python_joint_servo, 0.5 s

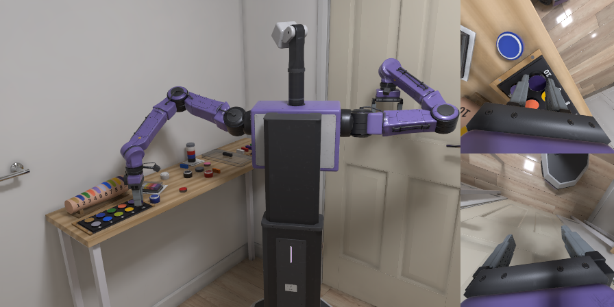R joints 78 95 135 129 -5 -151 102, 321 -368 279, 0 0 -100, 0 100 0, 94. L joints 136 64 -106 102 95 -72 -38, -142 626 35, 0 0 -100, -96 -28 0, 35. Torso joints 754. Base. Camera -1536 -129 756, 91 23 -33, 23 -97 -5
right.servo_j([1.354, 1.658, 2.353, 2.248, -0.083, -2.636, 1.776])
right.gripper.move(0.094)
left.servo_j([2.367, 1.109, -1.843, 1.779, 1.660, -1.248, -0.667])
left.gripper.move(0.035)
torso.move(0.754)
base.move(0.000, 0.000, 0.000)

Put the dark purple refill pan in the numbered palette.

left.servo_j([2.370, 1.129, -1.820, 1.768, 1.659, -1.217, -0.680])
left.gripper.move(0.050)
